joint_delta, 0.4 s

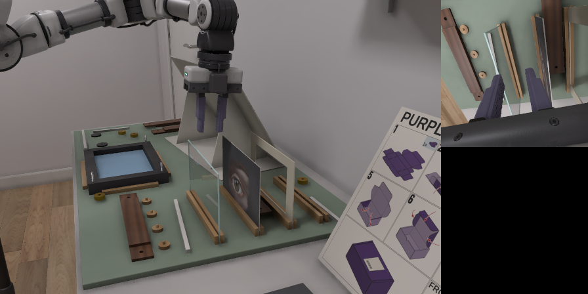R joints -22 102 93 101 72 87 12, 662 -245 196, -11 0 -99, 99 1 -11, 30. Torso joints 686. Base. Camera 421 -1123 456, 27 91 -32, 95 -30 -4

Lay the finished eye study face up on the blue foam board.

R572518504446529492479500 B500500500
